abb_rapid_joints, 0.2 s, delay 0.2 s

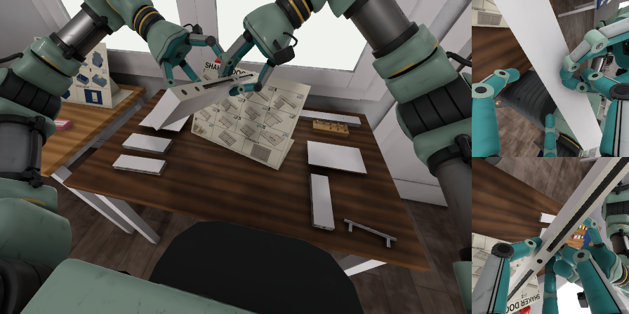R joints 95 8 -56 79 -102 106 143, 458 123 357, -20 66 -73, 20 75 63, 11, tips 0 -23 147, 2 6 145, -10 5 143. L joints 94 50 -65 89 -74 108 -64, 450 160 342, -24 -77 -59, 25 -63 73, 104, tips 0 60 147, 52 -30 147, -52 -30 146. Torso joints 276. Base. Head 13 48. Camera 103 20 529, 65 15 -75, 23 -97 0
T_ROB_R: MoveAbsJ [95.1,7.8,-55.5,79.5,-102.4,105.9,143.4], vmax, fine, tool0;
T_ROB_R: g_MoveTo 11.0;
T_ROB_R: Set_thumb [0.0,-22.8,146.6];
T_ROB_R: Set_index [1.7,5.9,145.1];
T_ROB_R: Set_middle [-10.2,5.5,142.8];
T_ROB_L: MoveAbsJ [94.4,49.8,-65.4,89.5,-74.4,108.2,-63.9], vmax, fine, tool0;
T_ROB_L: g_MoveTo 104.3;
T_ROB_L: Set_thumb [0.0,60.5,146.5];
T_ROB_L: Set_index [52.0,-30.0,146.6];
T_ROB_L: Set_middle [-51.7,-30.2,146.4];
Set_torso [276.1];
Set_base [0.0,0.0,0.0];
Set_head [13.2,48.0];

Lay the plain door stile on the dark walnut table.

T_ROB_R: MoveAbsJ [95.8,7.7,-56.1,78.9,-102.1,106.5,140.8], vmax, fine, tool0;
T_ROB_R: g_MoveTo 0.0;
T_ROB_R: Set_thumb [0.0,5.2,131.1];
T_ROB_R: Set_index [-7.6,-19.0,130.9];
T_ROB_R: Set_middle [-0.3,-7.5,134.6];
T_ROB_L: MoveAbsJ [101.5,57.4,-72.8,88.0,-84.8,126.4,-78.9], vmax, fine, tool0;
T_ROB_L: g_MoveTo 104.7;
T_ROB_L: Set_thumb [0.0,60.3,146.5];
T_ROB_L: Set_index [52.0,-29.9,146.0];
T_ROB_L: Set_middle [-51.4,-30.2,146.6];
Set_base [0.1,0.1,0.0];
